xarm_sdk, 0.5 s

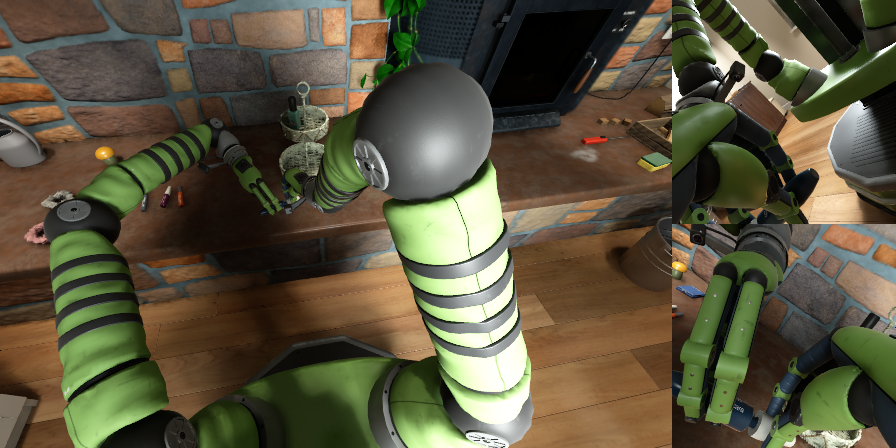R 615 19 169, 33 18 -93, 88 31 37, 15, tips 15 26 147, 24 56 145, 7 55 144. L 590 81 170, -28 -38 -88, 79 43 -44, 19, tips 16 -26 148, 23 -60 144, 6 -61 144. Camera 47 -12 761, 61 -10 -79, -17 -99 0
right.set_servo_cartesian([614.8, 18.8, 169.0, 158.0, -3.4, 110.7])
right.set_gripper_position(108)
right.move_thumb(15.0, 25.6, 146.7)
right.move_index(23.5, 56.0, 145.1)
right.move_middle(6.5, 55.2, 143.5)
left.set_servo_cartesian([589.9, 81.5, 169.9, -153.4, 10.4, 123.8])
left.set_gripper_position(140)
left.move_thumb(16.1, -25.9, 147.6)
left.move_index(23.4, -59.8, 144.1)
left.move_middle(6.2, -60.9, 143.8)

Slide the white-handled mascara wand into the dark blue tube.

right.set_servo_cartesian([616.1, 16.4, 167.5, 158.0, -3.6, 110.7])
right.set_gripper_position(4)
right.move_thumb(17.8, 41.8, 146.4)
right.move_index(21.0, 42.2, 139.3)
right.move_middle(6.4, 52.0, 142.3)
left.set_servo_cartesian([590.3, 81.2, 169.6, -153.4, 10.4, 123.9])
left.set_gripper_position(32)
left.move_thumb(17.0, -40.4, 147.1)
left.move_index(21.6, -48.7, 140.1)
left.move_middle(5.8, -54.7, 141.3)
